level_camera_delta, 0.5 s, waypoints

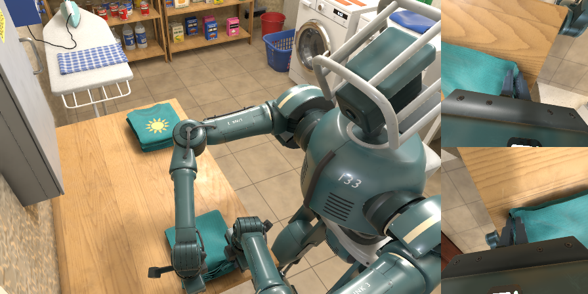R -84 905 433, -2 98 17, -39 -17 90, 7. L 43 904 495, -11 98 14, 41 18 -90, 7. Base. Camera 928, 0 68 74, 100 0 0

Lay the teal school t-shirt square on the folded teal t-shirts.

R500467504493500497501 L501467504493500497499 B500500500
